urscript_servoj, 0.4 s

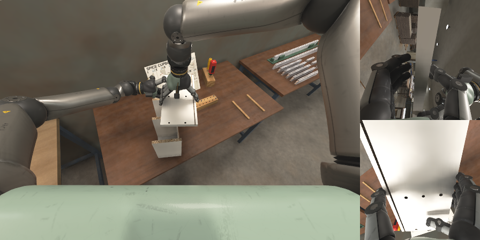R joints 114 8 -112 94 -69 21 86, 522 7 408, 2 2 -100, 0 100 2, 126, tips 0 -83 141, 23 79 143, 0 79 144, -23 79 143. L joints 70 41 -104 77 18 54 -105, 603 32 398, 0 -100 0, 0 0 100, 40, tips 0 29 145, 23 -28 147, 0 -28 147, -23 -28 146. Torso joints 924. Base. Head 0 57. Camera 127 2 857, 54 0 -84, 0 -100 0
servoj([1.9880, 0.1381, -1.9462, 1.6331, -1.2109, 0.3673, 1.4934]) # right
rq_move(0) # right
set_thumb([0.000, -0.083, 0.141]) # right
set_index([0.023, 0.079, 0.143]) # right
set_middle([0.000, 0.079, 0.144]) # right
set_ring([-0.023, 0.079, 0.143]) # right
servoj([1.2255, 0.7240, -1.8107, 1.3487, 0.3063, 0.9347, -1.8303]) # left
rq_move(175) # left
set_thumb([0.000, 0.029, 0.145]) # left
set_index([0.023, -0.028, 0.147]) # left
set_middle([0.000, -0.028, 0.147]) # left
set_ring([-0.023, -0.028, 0.146]) # left
set_torso([0.924])
set_base([0.000, 0.000, 0.0000])
set_head([0.0008, 1.0004])

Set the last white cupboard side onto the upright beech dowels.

servoj([1.9907, 0.1383, -1.9442, 1.6359, -1.2120, 0.3660, 1.4962]) # right
rq_move(1) # right
set_thumb([0.000, -0.034, 0.151]) # right
set_index([0.023, 0.053, 0.151]) # right
set_middle([0.000, 0.049, 0.152]) # right
set_ring([-0.023, 0.055, 0.150]) # right
servoj([1.2270, 0.6971, -1.8114, 1.3547, 0.2995, 0.8995, -1.8351]) # left
set_index([0.023, -0.027, 0.147]) # left
set_ring([-0.023, -0.027, 0.146]) # left
set_base([0.000, 0.000, 0.0002])
